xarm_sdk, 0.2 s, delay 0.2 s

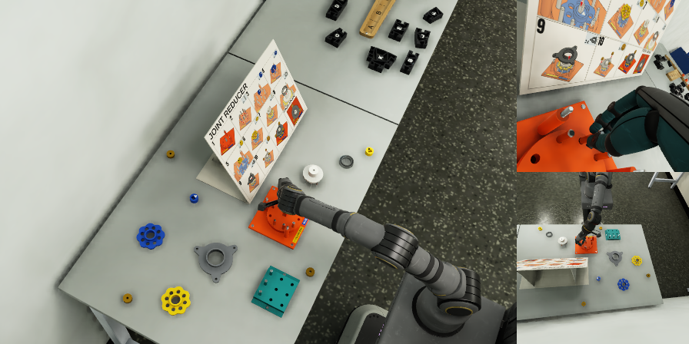R 595 -99 56, 0 0 -100, 43 -90 0, 1, tips 13 33 105, 18 47 105, 3 46 105. Base. Camera 342 688 1598, 20 -47 -86, -89 -46 4
arm.set_servo_cartesian([595.1, -98.9, 55.8, -180.0, 0.1, 25.2])
arm.set_gripper_position(8)
arm.move_thumb(12.7, 33.2, 105.0)
arm.move_index(18.2, 47.0, 105.2)
arm.move_middle(3.3, 46.2, 105.3)
base.move(0.0, 0.0, 0.0)

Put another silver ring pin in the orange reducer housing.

arm.set_servo_cartesian([596.3, -99.3, 46.0, -180.0, 0.1, 25.2])
arm.set_gripper_position(0)
arm.move_thumb(12.9, 35.7, 104.4)
arm.move_index(17.9, 45.0, 104.5)
arm.move_middle(3.8, 45.6, 105.1)
base.move(-0.1, 0.1, 0.0)
